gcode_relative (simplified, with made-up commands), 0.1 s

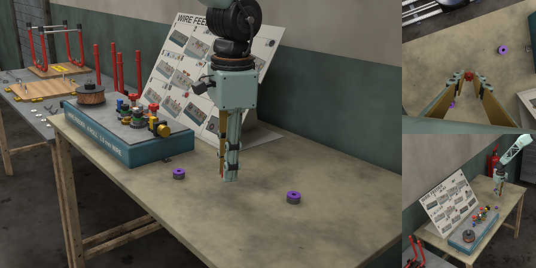R 853 -53 892, 1 0 -100, 44 90 0, 28. Base. Camera 309 -644 1308, 57 73 -38, 79 -61 1

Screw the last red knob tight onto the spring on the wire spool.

G91 G1 X-1.1 Y12.9 Z16.0 A-0.1 B0.0 C3.6 S0.4
